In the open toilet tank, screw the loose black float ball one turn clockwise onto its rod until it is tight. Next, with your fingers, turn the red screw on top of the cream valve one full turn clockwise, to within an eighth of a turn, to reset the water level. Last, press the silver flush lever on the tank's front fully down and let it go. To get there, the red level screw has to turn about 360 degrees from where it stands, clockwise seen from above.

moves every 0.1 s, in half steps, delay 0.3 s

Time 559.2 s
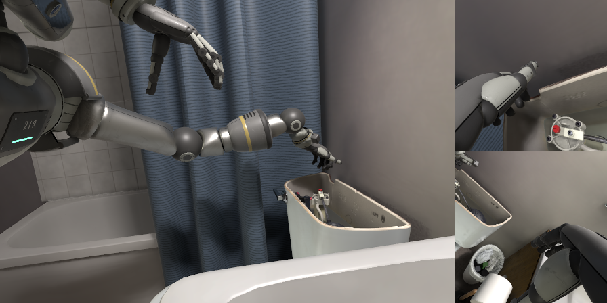C511 R484493362500600500600500510081t513490603i518589604m503590605r489590602l476588586e493455287 L565565466499600501417500445000t554420567i519433588m504430593r489434589l474443577e467529446

hold
hold
hold
Lt502502502i500499502m500501500
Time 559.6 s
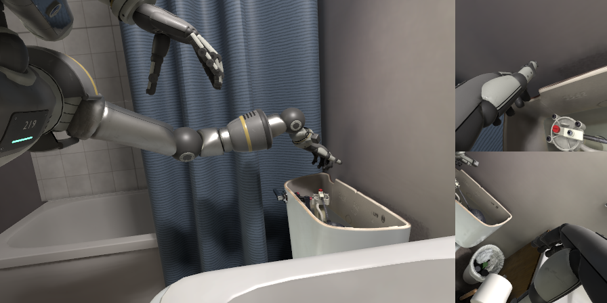C511 R484493362500600500600500510081t513490603i518589604m503590605r489590602l476588586e493455287 L565565466499600501417500445000t554420567i519433588m504430593r489434589l474443577e467529445

Lt510521514i499494510m499510497r500505498l500501500
Lt503547529i496486515m500523490r501517493l501506498
Lt478569534i495483512m500527479r502527480l505519488
Lt455568522i495487504m501522474r503525472l507522479
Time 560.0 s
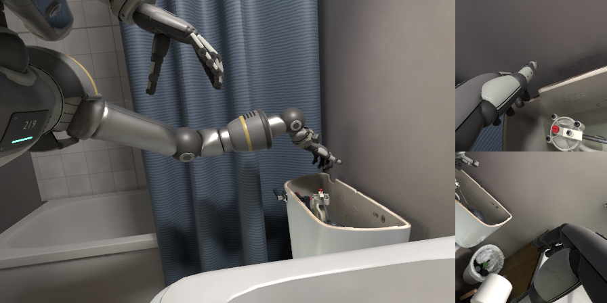C511 R484493362500600500600500510081t513490603i518589604m503590605r489590602l476588586e493455287 L565565466499600501417500445000t556422568i519432590m504430593r489434589l474443577e467529445

Lt459542509i498494500m500511484r502514476l509514480
Lt477524499i499498500m501503493l505506486
Lt491510498i499499500m501501496l502502494
Lt493505498r500500498l501500497
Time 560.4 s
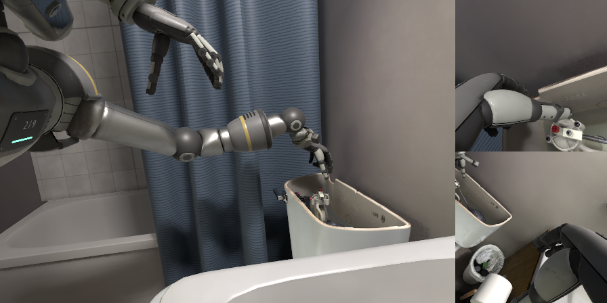C511 R484493362500600500600500510081t513490603i518589604m503590605r489590602l476588586e493455287 L565565466499600501417500445051t525501606i514412604m505462567r491465561l481465557e467529445

Lt495502499r500500499
L501502502t497497501i500503501m500501499l500500499
L500510503t499493501i500506501
L500518503t500490501i500509501
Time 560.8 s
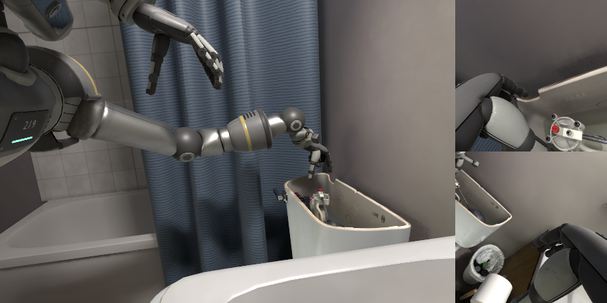C511 R484493362500600500600500510081t513490603i518589604m503590605r489590602l476588586e493455287 L565565466499600501417500445060t514510604i513411604m506463563r492466556l482467551e467529445

L500522503t500489500i500509500
L500522500t500489500i500509500
L500524500t500489500i500510500
L500524500t500489500i500511500
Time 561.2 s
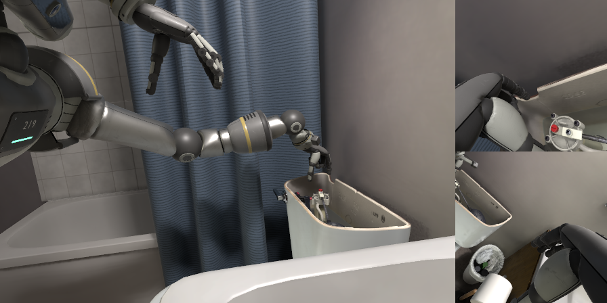C511 R484493362500600500600500510081t513490603i518589604m503590605r489590602l476588586e493455287 L565568466499600501417500445047t513501605i513419605m505464562r492466555l482467550e467530445

L500522500t500489500i500511500
L500520500t500490500i500511500
L500518500t500492500i500511500
L500518500t500492500i500504500
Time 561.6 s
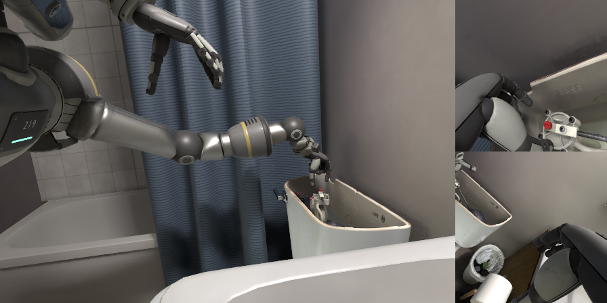C511 R484493362500600500600500510081t513490603i518589604m503590605r489590602l476588586e493455287 L565573467499600501417500445027t513488605i513432605m505464562r492466555l482467550e467531444

L500518500t500497500i500504500
L500514500i500501500
Lt501489497i502513497m500500499r500500499l501500499
L500502500t503477491i504523491m500500497r500500497l501500498
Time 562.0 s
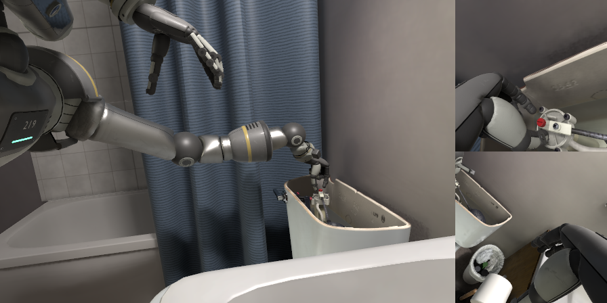C511 R483493362500600500600500510081t513490603i518589604m503590605r489590602l476588586e493455287 L565577467499600501417500445011t513477605i513443605m505464562r492466555l482467550e467532443

Lt503473488i504526488
Lt502485494i501515493m500500497r500500498l501500498
Lt503494499i498506498m500500497r500500498l501500498
Lt504501500i498500500r500500498
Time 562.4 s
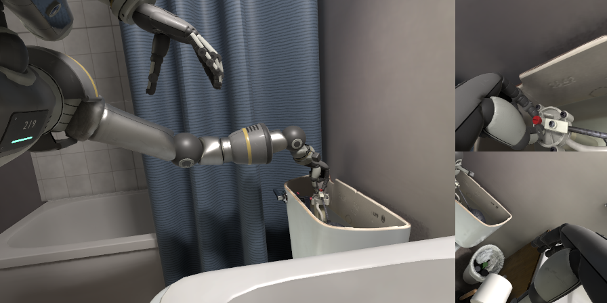C511 R483493362500600500600500510081t513490603i518589604m503590605r489590602l476588586e493455287 L565578467499600501417500445000t512469602i517452603m505464560r492466554l482467549e467533443

Lt504499500i498501500m500500497r500500498l500500498
L500500500503504500500t503496499i499505499r500500498l500500498
L500502497511538504500m500500497r500500498l500500498
L500502494524580509500r500500498
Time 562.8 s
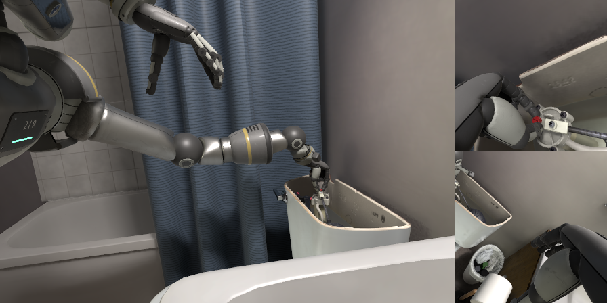C511 R483493362500600500600500510081t513490603i518589604m503590605r489590602l476588586e493455287 L565578467499600501417500445001t512470603i514451604m506464557r492466551l483467546e467533442

L499502496531600508500t501495499m500499498r500499498l500499499
L498502494532602504500t500494498i501508497l500499499e484488527
L496504495530596498500t500491497i502511496
L495504497527588492500t501489496i502513495r499499499l500499499
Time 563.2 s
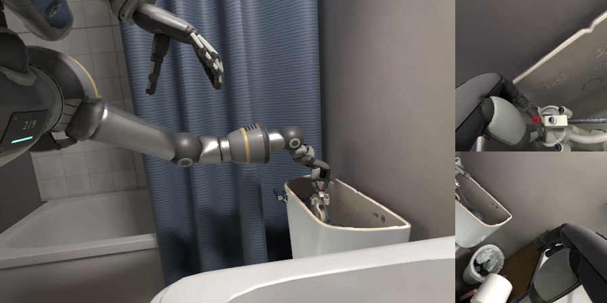C511 R483493362500600500600500510081t513490603i518589604m503590605r489590602l476588586e493455287 L565578466498599513402501481000t513470603i513451604m506463554r492466549l482467544e465532446

L493502498524584487500t501487496i502514495
L493504501519582486500t502485495i503515494r500499499
L494504502518580484500t502486495r500499499
L496502501514560485500i503516493
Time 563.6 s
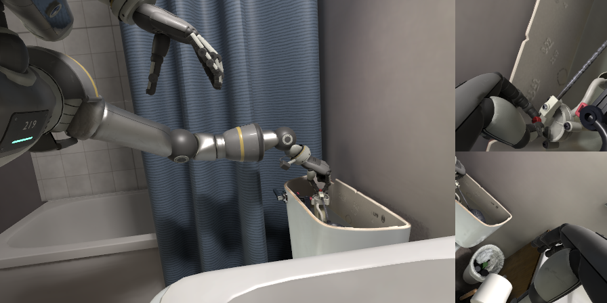C511 R483493362500600500600500510081t513490603i518589604m503590605r489590602l476588586e493456287 L565578466517594530412500548000t512470603i513452604m506463553r492465547l482466543e463530450

L496504498508528493500
Lt501485494i502517492
hold
hold
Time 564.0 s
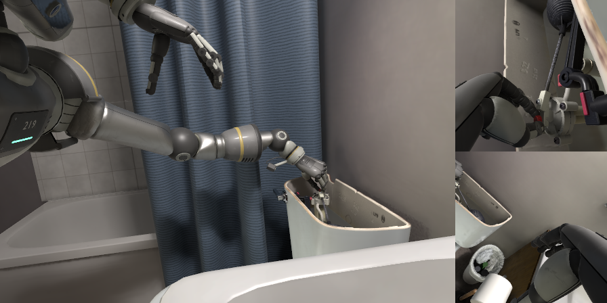C511 R484493362500600500600500510081t513490603i518589604m503590605r489590602l476588586e493455287 L565578466541587526445501584000t513469603i515452605m506463553r492464547l482465543e464529449

hold
L500502500500498503500t501491497i502509497
L500502500500496503500t500499500i500501500
L500502500500494503500t500501500i500499500
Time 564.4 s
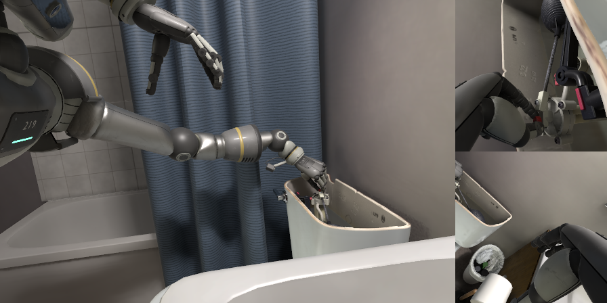C511 R483493362500600500600500510081t513490603i518589604m503590605r489590602l476588586e493456287 L565578466541587526446500584000t512469603i514452604m506463553r492464547l482465543e464529449

L500504500498488504500
L502502499492462509500t500501500i500499500
L506502498485434516500e492516497
L507500499479418516500t500501500i500499500e502526477
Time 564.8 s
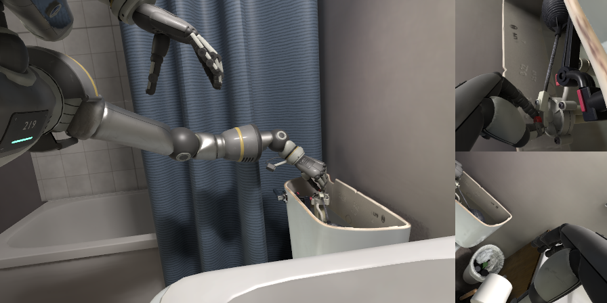C511 R483493362500600500600500510081t513490603i518589604m503590605r489590602l476588586e493455287 L565578466539588527443500582001t512471604i513451604m506463553r492464547l482465543e464529449

L508498501475408514500e511530461
L505496503472400511500
L504498505470396505500
L504498507469396498500
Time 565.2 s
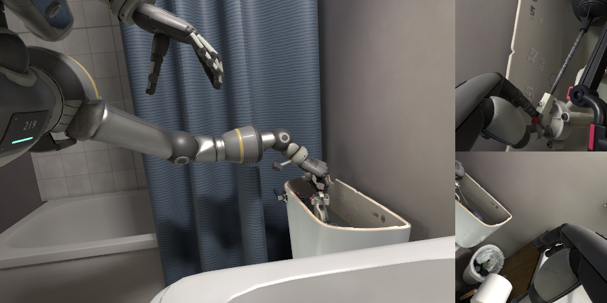C511 R483493362500600500600500510081t513490603i518589604m503590605r489590602l476588586e493455287 L565579466512595528407501537003t512472604i513449605m506463553r492464547l482465543e464534445

L502498506468394491500
L500498506474410488500
L500500503486452493500
L500500500496486498500i500501500
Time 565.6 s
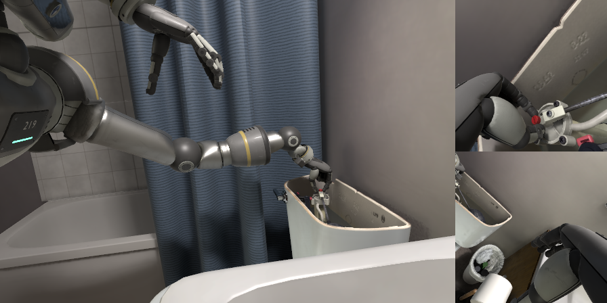C511 R483493362500600500600500510081t513490603i518589604m503590605r489590602l476588586e493455287 L565578466498600506408500461004t512472604i513449605m506463553r492464547l482465543e468536439

L500500500500498500500
hold
Lt501500501i500499501m500501509r500502509l500502507
Lt501497501i500502501
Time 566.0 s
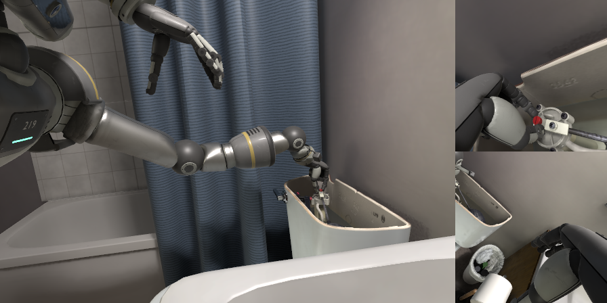C511 R483493362500600500600500510081t513490603i518589604m503590605r489590602l476588586e493455287 L565578467500600500419500442003t512472604i513450605m506463553r492464547l482465543e469537437

hold
Lt501495499i500505499r500500502
Lt502492497i501508497m500500498r500500498l501499498
Lt501493497i501506497
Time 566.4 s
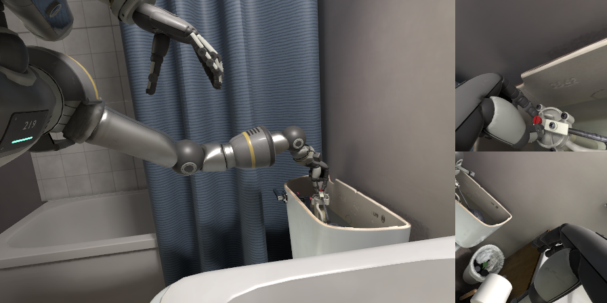C511 R483493362500600500600500510081t513490603i518589604m503590605r489590602l476588586e493455287 L565578467500600500419500442002t512471605i513450606m506464561r492466554l482467549e469537437

L502502499504516502500t501492498i501507498m500500497r500500497
L502502496517558507500t501491498i501508498m500500497l500500498
L500502494528592510500r500500498
L498502494532604506500m500500497r500500498l500500498
